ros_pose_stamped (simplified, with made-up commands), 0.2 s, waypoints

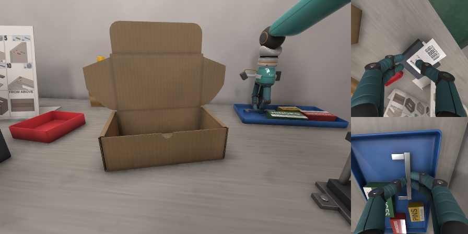R 399 -681 19, -1 0 -100, 66 -75 -1, 4, tips 0 -13 144, 12 8 145, -12 8 145. L 601 49 162, -1 -8 -100, 12 99 -8, 24, tips 0 21 145, 12 -20 146, -12 -20 146. Base. Head -42 21. Camera 174 -61 210, 69 -63 -36, -67 -74 0
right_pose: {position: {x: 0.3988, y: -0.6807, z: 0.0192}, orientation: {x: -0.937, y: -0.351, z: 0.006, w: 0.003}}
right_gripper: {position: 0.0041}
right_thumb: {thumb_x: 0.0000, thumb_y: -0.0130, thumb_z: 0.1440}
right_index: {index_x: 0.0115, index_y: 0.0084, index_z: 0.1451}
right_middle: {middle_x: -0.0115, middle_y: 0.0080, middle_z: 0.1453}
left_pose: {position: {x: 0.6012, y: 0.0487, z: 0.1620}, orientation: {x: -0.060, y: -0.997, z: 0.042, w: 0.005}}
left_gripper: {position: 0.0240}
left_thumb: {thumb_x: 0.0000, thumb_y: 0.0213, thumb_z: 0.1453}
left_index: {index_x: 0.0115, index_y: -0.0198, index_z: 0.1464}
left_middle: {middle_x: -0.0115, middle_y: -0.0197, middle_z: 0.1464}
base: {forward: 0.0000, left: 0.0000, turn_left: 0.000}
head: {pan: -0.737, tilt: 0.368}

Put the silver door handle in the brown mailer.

right_pose: {position: {x: 0.3996, y: -0.6815, z: 0.0302}, orientation: {x: -0.936, y: -0.351, z: 0.007, w: 0.001}}
right_gripper: {position: 0.0000}
right_thumb: {thumb_x: 0.0000, thumb_y: 0.0082, thumb_z: 0.1333}
right_index: {index_x: 0.0115, index_y: -0.0066, index_z: 0.1388}
right_middle: {middle_x: -0.0115, middle_y: -0.0079, middle_z: 0.1381}
left_pose: {position: {x: 0.6019, y: 0.0478, z: 0.1615}, orientation: {x: -0.060, y: -0.997, z: 0.041, w: 0.005}}
left_gripper: {position: 0.0243}
left_thumb: {thumb_x: 0.0000, thumb_y: 0.0214, thumb_z: 0.1451}
left_index: {index_x: 0.0115, index_y: -0.0204, index_z: 0.1464}
left_middle: {middle_x: -0.0115, middle_y: -0.0201, middle_z: 0.1465}
base: {forward: 0.0001, left: -0.0001, turn_left: 0.000}
